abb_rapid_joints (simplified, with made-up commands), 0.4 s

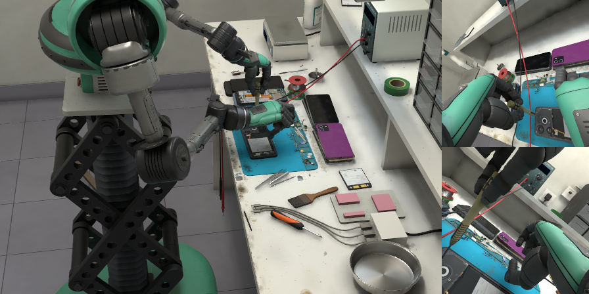R joints 14 18 -68 92 119 52 -89, 427 52 814, 60 12 -79, 77 16 62, 15, tips 17 26 106, 17 68 108, 7 44 74, -10 40 66, -21 39 59. L joints 21 38 -57 126 -3 -104 89, 365 142 886, 3 3 -100, -84 -54 -4, 6, tips 16 -36 124, 24 -56 125, 6 -58 125, -10 -42 60, -22 -41 55. Torso joints 344. Base. Camera 75 -1509 1888, 9 81 -58, 99 -12 -1
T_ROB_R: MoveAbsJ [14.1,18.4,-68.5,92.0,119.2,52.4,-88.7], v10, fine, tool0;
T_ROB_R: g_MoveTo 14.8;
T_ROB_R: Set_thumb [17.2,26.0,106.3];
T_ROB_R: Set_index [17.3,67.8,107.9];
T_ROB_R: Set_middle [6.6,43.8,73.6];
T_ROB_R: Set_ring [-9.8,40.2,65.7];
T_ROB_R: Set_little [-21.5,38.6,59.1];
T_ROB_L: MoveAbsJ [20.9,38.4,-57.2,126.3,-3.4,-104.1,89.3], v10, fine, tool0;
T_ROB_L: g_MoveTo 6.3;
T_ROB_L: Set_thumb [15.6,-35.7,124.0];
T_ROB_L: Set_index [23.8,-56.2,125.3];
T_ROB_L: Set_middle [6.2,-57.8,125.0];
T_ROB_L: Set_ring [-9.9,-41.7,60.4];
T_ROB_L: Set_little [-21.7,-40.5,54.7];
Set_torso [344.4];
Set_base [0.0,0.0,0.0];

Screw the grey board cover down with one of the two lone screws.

T_ROB_R: g_MoveTo 15.0;
T_ROB_R: Set_thumb [17.3,25.1,106.6];
T_ROB_R: Set_index [16.9,68.1,107.8];
T_ROB_R: Set_middle [6.6,43.8,73.7];
T_ROB_R: Set_ring [-9.9,40.2,65.8];
T_ROB_R: Set_little [-21.2,38.6,59.2];
T_ROB_L: MoveAbsJ [20.7,38.4,-57.3,125.9,-3.5,-103.7,89.4], v10, fine, tool0;
T_ROB_L: g_MoveTo 0.0;
T_ROB_L: Set_thumb [15.2,-39.2,123.0];
T_ROB_L: Set_index [23.4,-54.6,124.8];
T_ROB_L: Set_middle [6.2,-56.1,124.4];
T_ROB_L: Set_ring [-10.0,-41.6,59.7];
T_ROB_L: Set_little [-21.4,-40.6,54.7];
Set_base [-0.2,0.0,0.0];
